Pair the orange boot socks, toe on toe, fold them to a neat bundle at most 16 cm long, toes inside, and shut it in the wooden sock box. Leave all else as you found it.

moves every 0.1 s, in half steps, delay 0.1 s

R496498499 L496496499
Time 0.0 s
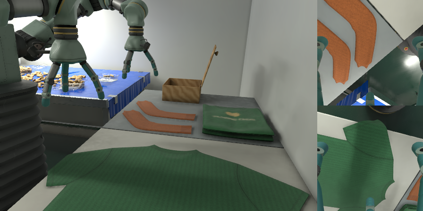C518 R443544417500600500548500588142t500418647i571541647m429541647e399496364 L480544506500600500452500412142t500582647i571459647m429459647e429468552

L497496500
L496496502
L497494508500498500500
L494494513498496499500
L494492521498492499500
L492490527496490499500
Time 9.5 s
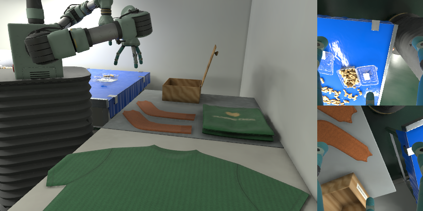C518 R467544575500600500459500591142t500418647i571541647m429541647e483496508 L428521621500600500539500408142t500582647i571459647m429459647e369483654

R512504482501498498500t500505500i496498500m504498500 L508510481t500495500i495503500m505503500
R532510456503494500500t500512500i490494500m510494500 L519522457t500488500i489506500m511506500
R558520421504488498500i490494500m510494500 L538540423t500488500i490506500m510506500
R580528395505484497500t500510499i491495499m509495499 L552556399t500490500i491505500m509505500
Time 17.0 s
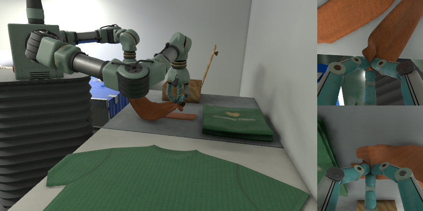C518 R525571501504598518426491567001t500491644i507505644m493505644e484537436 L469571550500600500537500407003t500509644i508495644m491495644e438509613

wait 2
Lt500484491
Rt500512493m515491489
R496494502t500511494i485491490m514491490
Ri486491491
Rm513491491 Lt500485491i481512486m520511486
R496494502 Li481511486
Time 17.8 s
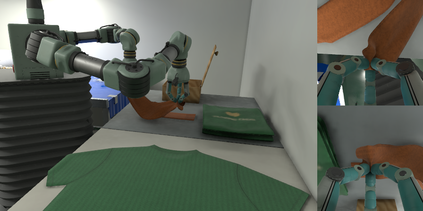C518 R525571501504598518426491567001t500491645i508505644m493505644e484536436 L469571551500600500537500407003t500509644i508495644m491495644e438509614

Rm513492491 Li481511487m519511487
Ri487491491 Lt500486492
Rt500510495m513492492 Li482511487
Ri487492492m512492492
R495496506 L498498506
R490498523500504500500 L493498528500504500500t500487492i483510488m518510488
R482500545500506500500i488492492m511493492 L492498555500506500500
R478504569500508500500t500509495i489493493m511493493 L491504585500508500500
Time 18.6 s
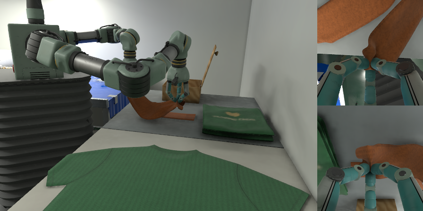C518 R524570503504598519426491567002t500491645i508505645m493504644e485536438 L469571552500600500536500407003t500509645i508495644m491495644e436509616

R482512588500508500500t500509496m510494494 L496512604498508499500t500487493e453510572
R499530588500506500500t500508496i490493494 L510530603e459522562
R519548582500506500500 L528548591500504500500e470536548
R538564571m509494494 L542564576i483510489
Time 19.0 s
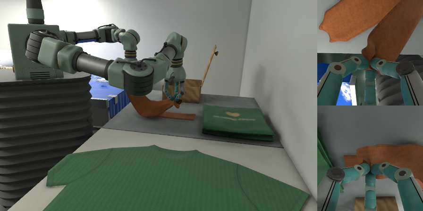C518 R523572513505598518429491570002t500491645i508505645m493505645e487537444 L468573564500600500533500405003t500509645i508495644m491495644e431509624

R547570563t500507497i491494495m508495495e503552589 L550570565i484510489m517509489
R551574558i492494495 L553576562
R549574557t500506497i492495495m507495495 L550576560t500488493i484509489
R546564552i493495496m507495496 L546564554i485509490m516509490
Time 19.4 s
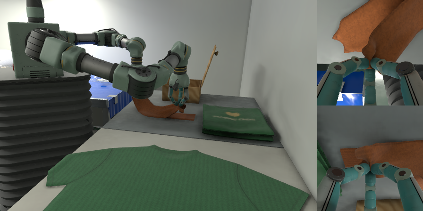C518 R529582523505598518430490571002t500491645i508505645m493505645e488544457 L475583575499600500532500405003t500509645i508495644m491495644e429516627

R536552544t500505498m506496497 L538552545t500489494
R523534529i494496497m505496497 L523534529
Rt500504498i495496497m505497497 L512518514
R502506504t500504498m504497497 Li486508491m515508491
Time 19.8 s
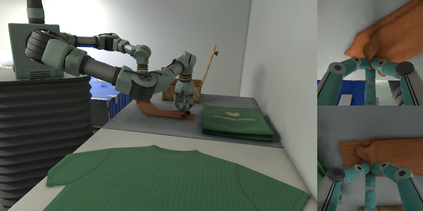C518 R536591531504598518430490571002t500491646i508505645m493505645e488548467 L482592583499600500532500405003t500510645i508495644m491496644e429521627

Rt500503499i496497498m503498498
Rt500502499i497498499m502498499
Lm514508491
Ri498498499m501499499 Lt500490495i487508492
Rt500501499m501499499
R500496500t500499500i501500500m499500500 Lt500493496i490506494m510505494
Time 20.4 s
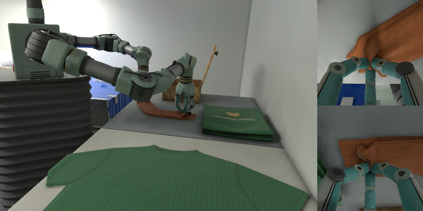C518 R537593531505598518430490571003t500490646i508505646m492504645e488549468 L483593583500600500532500405003t500510645i508495645m491496645e429522627

R502496501t500490501i508504501m492505501 L499498502t500505499i502499498m499498498
R503496502t500482501i516508501m484509501 L499498504t500517501i515492501m486491501
R505496504t500482501i517509501m483510501 Lt500520502i518489502m483489502
R505496504500498500500t500488500 L498498506500502500500t500518502i518489503m483490503
R506496505 L498498506t500508501i509494502m491495502
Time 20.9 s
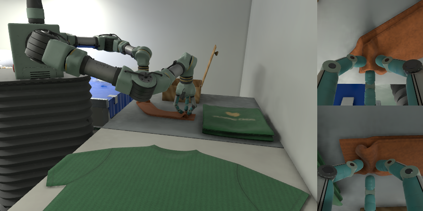C518 R537593531505598518430490571031t500475647i520511647m480511646e488549469 L483593584500600500532500405027t500523646i518490645m482490645e429522627

R506496505 L498498506t500502500i503498501
R506496505 L499498504
R505496504 L499500504
R505496504 L499500504
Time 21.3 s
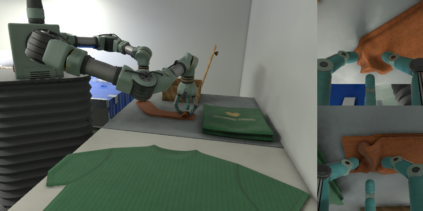C518 R539593532505598518429490570044t500470647i526515647m474515646e488548471 L483594584500600500531500405046t500531647i526484647m473485647e429522628

R503502502 L499506504
R502512501 L498514503
R500518500 L496520502
R497520500 L497520500
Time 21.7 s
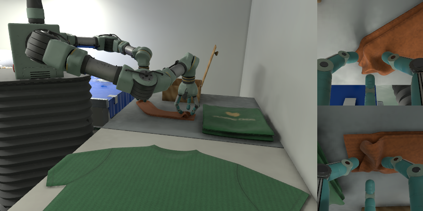C518 R540593533505598518429490570044t500470647i527515647m474515646e488548472 L483594585500600500531500405046t500531647i526484647m473485647e429523628

R497514500 L497514500
L497508500
hold
L497506500500500500500
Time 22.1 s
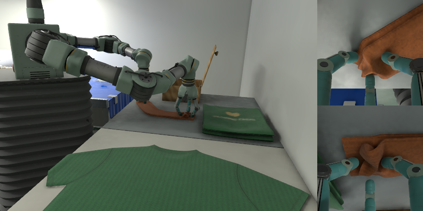C518 R540596533505598518429490570044t500470647i526515647m474515646e488549472 L483597585500600500531500405045t500530646i526484647m473485647e429524628

Ri501501500
hold
Li499501500m502501500
Lt500492501i491505500m509505500
Ri501501501 L498504499t500489501i489507500m511507500
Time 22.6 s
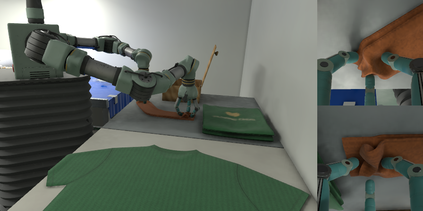C518 R540596533505598518429490570044t500470646i526515646m474515646e488549473 L483597585500600499531499405044t500530646i526485647m474485647e428524628

L498504496t500489500i489507499m511507499
Rt500499500 L498506496t500488500i490506499m511506499
L498506496t500495500i495503500m505503500
Ri502501501 L498506496t500495500i495503500m504502500
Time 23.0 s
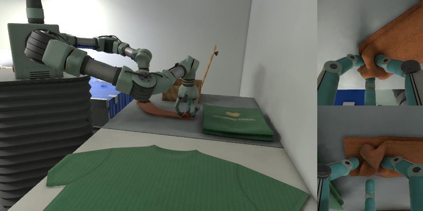C518 R540596533505598518429490570044t500470646i526515646m474515646e488549473 L484597584501600499531499405017t500517647i514492647m486492647e429524627

L498506496t500495498i492505496m508505496
L498506496t500486493i481511488m519511488
L498506496t500479488i474515480m526515480
L498504496t500482490i477513484m522513484
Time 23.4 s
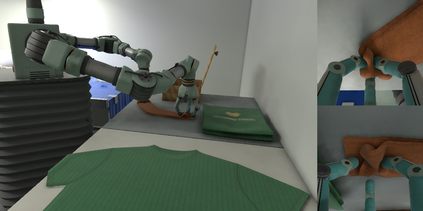C518 R540596533505598518429490570044t500469646i526515646m474515646e488549473 L484597583500600500531499405007t500512645i510495645m490495645e429524627

Ri502500501 L498504496t500484492i479511486m521512486
L498502493t500485492i480511486m520512486
L500490487
Ri502501501 L503472480t500486492i481510487m519511487
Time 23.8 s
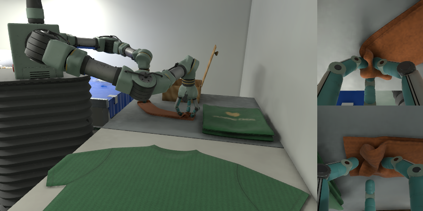C518 R540596533505598518429490570044t500469646i526515646m474515646e488549473 L484597583500600500531500405005t500511645i509496645m491494645e430524626

L506448469t500487493i482510488m518511488
L511426457500496500500
L516418441500490500500t500488494i483509489m517510489
L521420425500480500500
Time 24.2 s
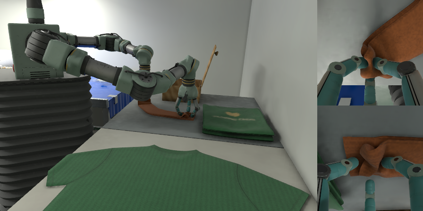C518 R540596533505598518429490570045t500469646i526515646m474515646e488549473 L485590578500600500532500405005t500511645i509496645m491494645e432521624

L530432411500472500500i484509490
L538446400500464500500i484508490m516510490
Ri503501501 L550462399500458500500t500489494m516509490
Ri503501502 L561480400500454500500i485508490m515509490
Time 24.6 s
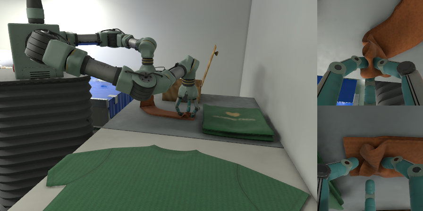C518 R540596533505598518429490570045t500469646i526515646m474515646e488549473 L490580565500600500545500411006t500512645i509496645m491494645e437515615

L568500408498454499500i485507491m514509491
L570520418500456497500i486507491
L563540430499462494500t500490495
L554556445499470492500i486507492
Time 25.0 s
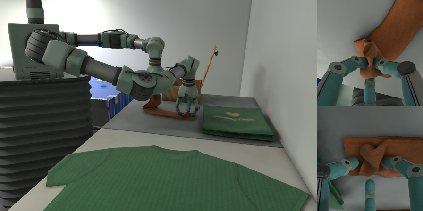C518 R540596533505598518429490570045t500469646i526515647m474515646e488549473 L500580552500600500564500423006t500512645i509496645m491494645e445515598

L540562460499478492500m513509492
Ri503500501 L530562472497484490500
L519548482498488493500m513508492
Li486506492
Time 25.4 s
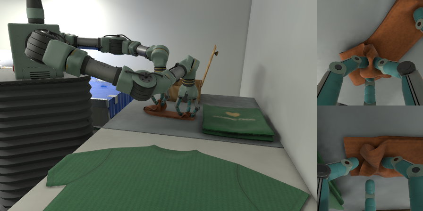C518 R540596533505598518429490570045t500469646i526515647m474515646e488549473 L507590545504600499573497432006t500512645i509496645m491494645e447522587

Ri503500500 L504514495t500491496i487506493m512508493
hold
Lm511508493
Li488505493
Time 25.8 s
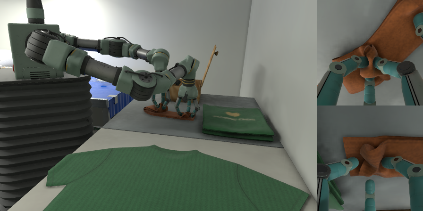C518 R540596533505598518429490570045t500469646i526515646m474515646e488549473 L509593544505600499575496434006t500512646i510496646m492494646e448525584

Lt500492496i489504494m509506494
Lt500493497i490504495m509506495
L496494502t500500499i497500498m502502498
Lt500516501i512491501m487493501
L496492502t500525501i524485501m475487501
L497492500t500524501i526484501m474485501
L497490500t500516499i518489500
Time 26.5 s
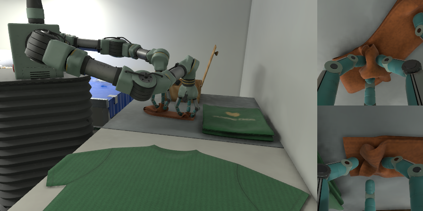C518 R540596533505598518429490570045t500469646i526515646m474515646e488549473 L509592544505600499575496433028t500525647i518490646m482490646e448525585

Ri503500501 L497488500t500507500m492495500
Rt500501500 L497470500t500503500
L495448503t500501500
L481418518500494500500e498454529
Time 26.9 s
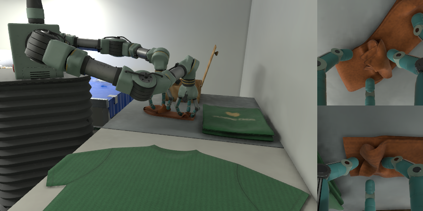C518 R540596533505598518429490570045t500469646i526515646m474515646e488549473 L509591544505600499575496434066t500541647i535479646m465479647e448524585

L463396537500486500500e488442560
Rt500499500 L434396570500472503500e475442603
Ri503500502 L409406602501462506500e456448633
L388420625499452507500e438456655
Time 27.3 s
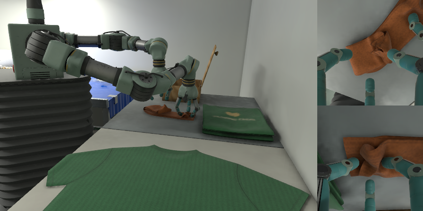C518 R540596533505598519430490570044t500470646i526515646m474515646e488550473 L505578548505600499578495438066t500541647i536479646m465479647e446516592

L377430635499448507500e426466658
L371438640499444507500
Ri503501501 L370444642499442507500
L368458643498436506500
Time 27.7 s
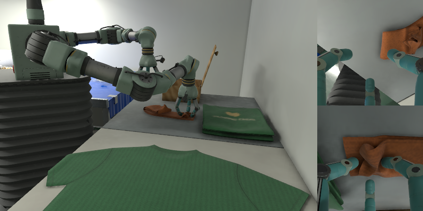C518 R540596533505598518429490570045t500469646i527515647m474515646e488549473 L486566569503600500593498462066t500541647i536479646m465479647e433509622

L366470646499434504500
L366480646499430504500
L365486648500430503500
L366490646500428503500
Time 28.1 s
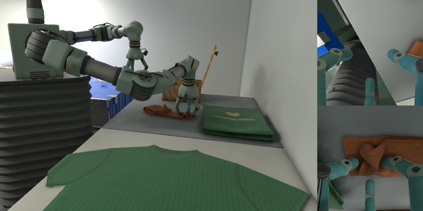C518 R540596533505598518429490570045t500469646i526515647m474515646e488549473 L469561588501600500600499491066t500541647i536479646m465479647e419508638

L366490646500428503500
Ri503502501 L366490646499428502500
L367490645499428502500
L372490639500432500500
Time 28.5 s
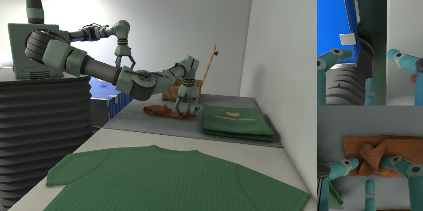C518 R540596533505598518429490570045t500469646i527515647m474515646e488549473 L447560614501600500595499532066t500541647i536479646m465479647e387510657

L381490628502436501500
L402492604502448501500
L424494580500458503500
Ri503502500 L451496548
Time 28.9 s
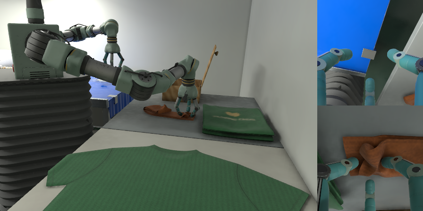C518 R540596533505598518429490570045t500469646i527515647m474515646e488549473 L432559631501600500581499558066t500541647i536479646m465479647e369511661

hold
L488496508502494501500
hold
Ri502502501 L498496499
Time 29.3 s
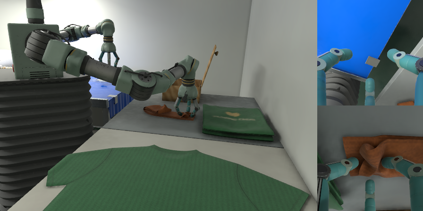C518 R540596533505598518429490570045t500469646i527515646m474515646e488549473 L426559637500600499574500567066t500541647i536479646m465479647e361512662

hold
hold
Ri502502502
Rt500500501 L501496496
L502496494
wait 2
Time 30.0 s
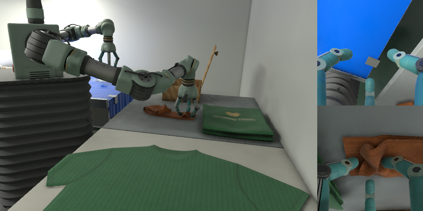C518 R540596533505598518429490570045t500469647i526515647m474515646e488549473 L426559637500600500574500567066t500541647i536479646m465479647e361511662

Rt500500499
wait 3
R494502498t500505500i496497500m505497500
R492502497t500511500i490494500m510494500 L500498497
R491504495t500511500i489494500m510494500
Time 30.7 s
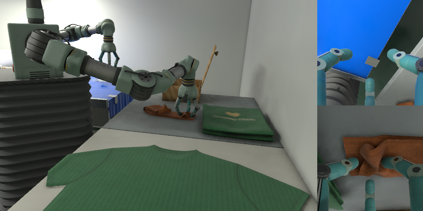C518 R540596533505598518429490570043t500470646i526515647m474515646e488549473 L426559637500600500574500567066t500541647i536479646m465479647e361511662

R492502494t500511500i490494500m511494500
R492502494t500504500i497498499m503499499
R491502495t500509496i489492494m513493494
R489502494t500518491i478486486m523487485
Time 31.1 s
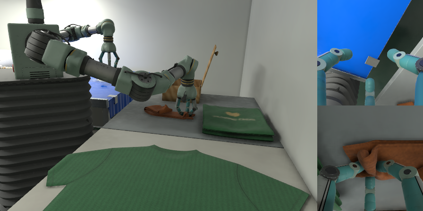C518 R539596533505598518429490570018t500483646i514509646m485508646e487550472 L426559637500600500574500567066t500541647i536479646m465479647e361511662

R489500494t500523487i473483480m528484479
R489498494i478487484m522487483
R491498495m522488483
R491498495
